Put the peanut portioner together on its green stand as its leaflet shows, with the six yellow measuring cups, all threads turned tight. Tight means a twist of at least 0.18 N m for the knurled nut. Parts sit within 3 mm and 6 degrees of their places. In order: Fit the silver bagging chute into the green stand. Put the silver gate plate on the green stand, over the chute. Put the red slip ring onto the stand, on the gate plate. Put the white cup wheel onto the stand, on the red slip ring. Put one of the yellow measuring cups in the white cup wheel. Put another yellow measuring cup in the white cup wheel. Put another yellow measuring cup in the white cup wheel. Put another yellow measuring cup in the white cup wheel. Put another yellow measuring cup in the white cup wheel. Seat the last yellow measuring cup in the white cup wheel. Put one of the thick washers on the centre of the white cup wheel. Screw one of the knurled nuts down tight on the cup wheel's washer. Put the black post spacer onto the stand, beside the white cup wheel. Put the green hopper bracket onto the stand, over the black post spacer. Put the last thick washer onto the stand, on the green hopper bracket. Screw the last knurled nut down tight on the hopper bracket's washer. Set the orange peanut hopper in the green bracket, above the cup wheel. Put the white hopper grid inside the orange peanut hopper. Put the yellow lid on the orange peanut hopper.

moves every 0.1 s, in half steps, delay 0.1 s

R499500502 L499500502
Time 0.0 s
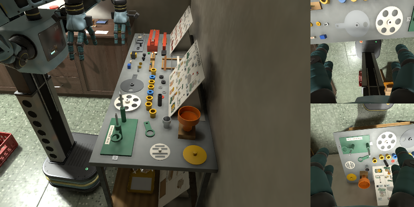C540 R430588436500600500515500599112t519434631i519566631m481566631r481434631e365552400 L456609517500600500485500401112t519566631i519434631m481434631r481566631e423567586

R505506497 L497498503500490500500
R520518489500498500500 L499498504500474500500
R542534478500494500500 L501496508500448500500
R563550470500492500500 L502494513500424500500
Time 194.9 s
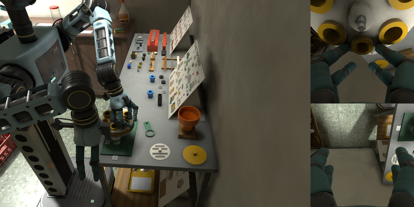C540 R457620338500600500507500600112t519434631i519566631m481566631r481434631e384579319 L470653404528594480555501583045t518531631i519469631m481478629r481522629e436562479

L497486503m500496501
L497476503t500498500i500502500m500497501r500502500
L497478503t500497500i500505500m500504500r500496500
Lt500493499i500510498m500510498r500491498
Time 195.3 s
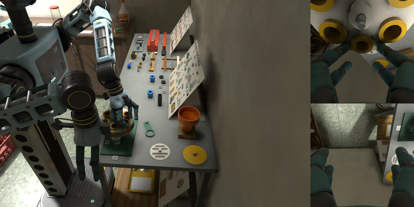C540 R457620338500600500507500600112t519434631i519566631m481566631r481434631e384579319 L470651404529594480555501583047t519532631i519469631m481471631r481528631e436561479

Lt500499500i500500501m500499500r500502500
L499496502i500497500
Lt500502501r500506501
hold
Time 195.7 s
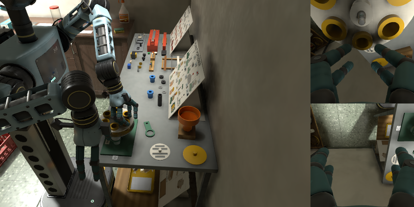C540 R457620338500600500507500600112t519434631i519566631m481566631r481434631e384579319 L470650404529594480555501583040t519529631i519473631m481474631r481527631e436561480

Li500499500m500498500
Lt500505502i500494502m500494502r500506502
Lt500516503i500483503m500486503r500514503
Lt500525502i500476502m500473502r500527502
Lt500529498i500470498m500472499r500528499
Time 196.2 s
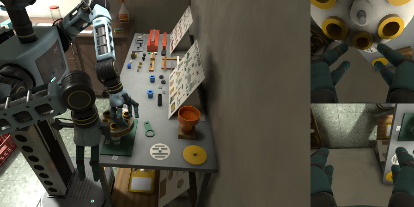C540 R457620338500600500507500600112t519434631i519566631m481566631r481434631e384579319 L470650404528594480555501583050t519533633i519468632m481468632r481532632e436561480

hold
Lt500511497m500486497r500514497
Li500494499
hold
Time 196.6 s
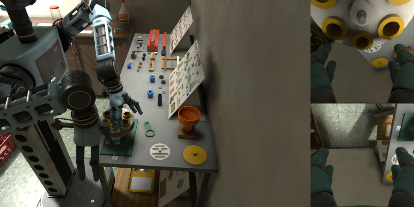C540 R457620338500600500507500600112t519434631i519566631m481566631r481434631e384579319 L470650404528594480555501583110t519564632i519438632m481440632r481560632e436561480

L497496503
L499476504500502500500
L502456513502506501500t500494500i500506500m500506500r500494500
L513452543502524504500t500488500i500512500m500512500r500488500
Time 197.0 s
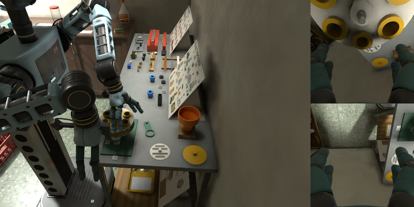C540 R457620338500600500507500600112t519434631i519566631m481566631r481434631e384579319 L470649404528594480556501583112t519566631i519434631m481434631r481566631e435560480

L527460579505546507500t500488500i500511500m500512500r500488500
L540484610506564508500t500489500i500511500m500511500r500489500
L547506630509574508500t500488499i500511500m500511500r500489500
L550524635512578508500t500488494i500511498m500511496r500489497
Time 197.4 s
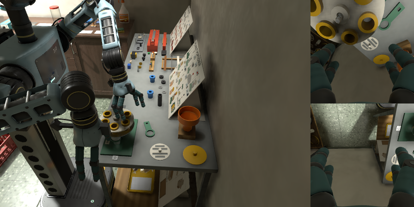C540 R457620338500600500507500600112t519434631i519566631m481566631r481434631e384579319 L474642413522595477570501571090t519552631i519446632m481447631r481553631e439560493

L550534635513580506500t500487487i500510492m500511490r500489491
L548542634515580505500t500485483i500513486m500516484r500486485
L547544635515580505500t500487486i500515483m500515484r500485483
L547546635514580502500t500490490i500513486m500512487r500488486
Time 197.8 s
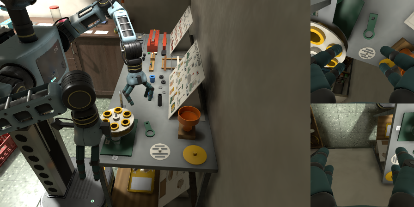C540 R457620338500600500507500600112t519434631i519566631m481566631r481434631e384580319 L482647434508597476594500535058t518534619i519460625m481462623r481539624e445570512

L549544637514580502500t500497497i500509490m500508492r500491491
L547546635514580499500t500498498i500503496m500502497r500497497
L547544635514580499500i500502498m500502498r500497498
L547544633514580496500m500501500r500499500
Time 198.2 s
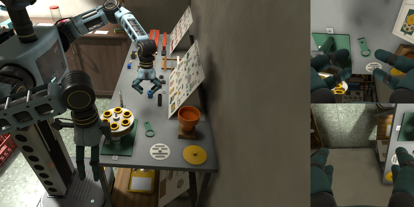C540 R457620338500600500507500600112t519434631i519566631m481566631r481434631e384580319 L489654454498598482600500493036t519526610i519474611m481474611r481526611e446579524

L548544634515578495500t500498499i500504498m500504498r500496498
L547546635514578493500t500499500i500501500m500500499r500500499e495532530
L546546634512578492500t500498498i500504498m500503498r500497498e494530529
L545550631511578491500t500501500i500500499m500499500r500501500e492530528
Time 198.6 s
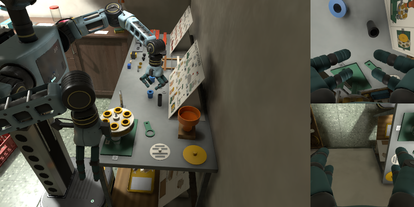C540 R457620338500600500507500600112t519434631i519566631m481566631r481434631e384580319 L497661475495599490587500452032t519524609i519476610m481477609r481524609e445585530

L544558627510576488500t500501500
L540572613509568489500r500501500
L533582597508558491500
L522580569507540492500
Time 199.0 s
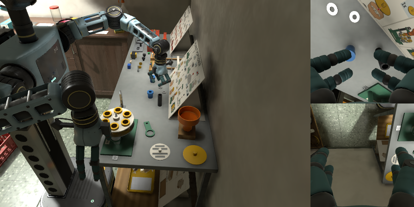C540 R457620338500600500507500600112t519434631i519566631m481566631r481434631e384580319 L504670495497600497561500421032t519524609i519476609m481476609r481524609e444590535

L513568543504524493500
L506544521502512494500
hold
L499508504501502498500
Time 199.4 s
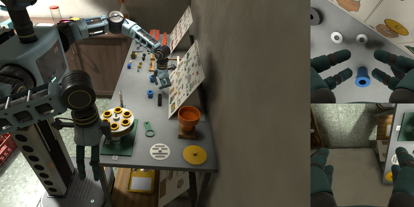C540 R457620338500600500507500600112t519434631i519566631m481566631r481434631e384580319 L507681504499600500545500411033t519524609i519476609m481476609r481524609e444596536

hold
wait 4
L497498500
L497498497
hold
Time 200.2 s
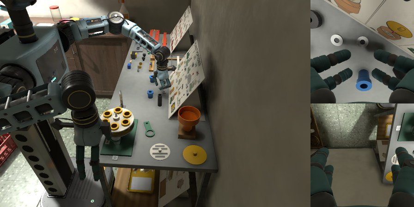C540 R457620338500600500507500600112t519434631i519566631m481566631r481434631e384580319 L508682504500600500545500411033t519524609i519476609m481476609r481524609e444597535

hold
hold
hold
L497518503
L497538503
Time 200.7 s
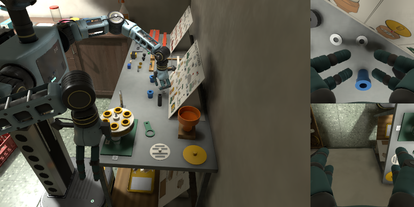C540 R457620338500600500507500600112t519434631i519566631m481566631r481434631e384580319 L508682504500600500545500411033t519524609i519476609m481476609r481524609e444597535

L497552503
L497556503
L497546503498500499500
L496534502
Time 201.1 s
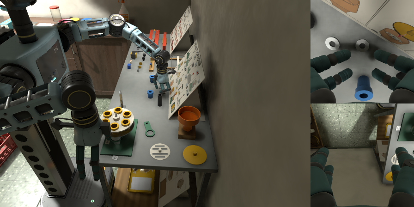C540 R457620338500600500507500600112t519434631i519566631m481566631r481434631e384580319 L508689504500600500545500411033t519524609i519476609m481476609r481524609e445600534

L496524502
L497516500
L499510502
hold
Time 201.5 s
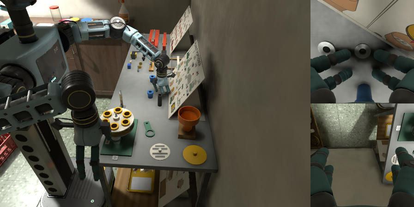C540 R457620338500600500507500600112t519434631i519566631m481566631r481434631e384580319 L507694504500600500545500411033t519524609i519476609m481476609r481524609e445603533

hold
hold
Lt500495500i500505500m500505500r500495500
hold
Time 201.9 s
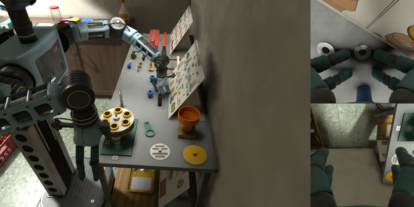C540 R457620338500600500507500600112t519434631i519566631m481566631r481434631e384580319 L507694504500600500545500411032t519524609i519476609m481476609r481524609e445604533

Lt500495500r500495500
Lt500495500i500504500m500504500r500495500
L496500502t500496501i500504501m500504501r500495501
Lt500496501i500504501m500504501r500496501
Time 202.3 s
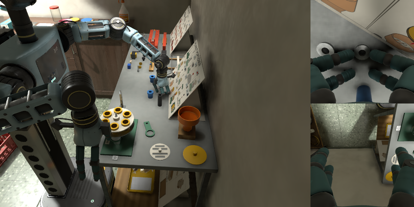C540 R457620338500600500507500600112t519434631i519566631m481566631r481434631e384580319 L508694504500600500545500411020t519517609i519482608m481482608r481518609e445604533

Li500504500m500504500r500495500
Lt500501500i500499500m500505500r500495500
Lm500505500r500495500
Lm500505500r500495500
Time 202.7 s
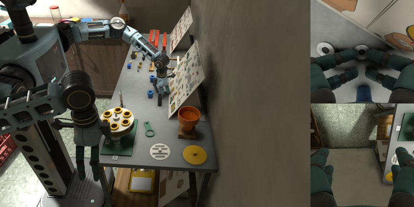C540 R457620338500600500507500600112t519434631i519566631m481566631r481434631e384580319 L508694504501600500545500410017t519516609i519483609m481487609r481512609e445603533

Lm500505500r500495500
Lm500505500r500495500
Lm500505500r500496500
Lt500499499i500502499m500501499r500499499
